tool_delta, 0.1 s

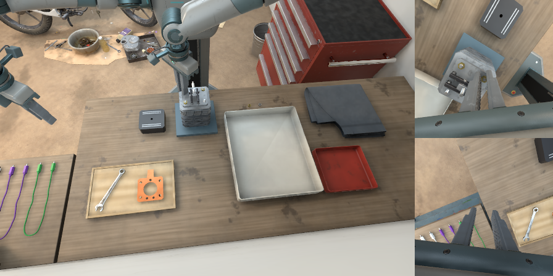R -514 586 356, 0 100 0, 91 0 -41, 33. L -80 627 512, 0 100 0, -72 0 70, 12. Base. Camera 813, 2 90 44, 100 -2 0

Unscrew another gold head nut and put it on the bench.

R500500500500500500500 L500500500500500512488 B500500500
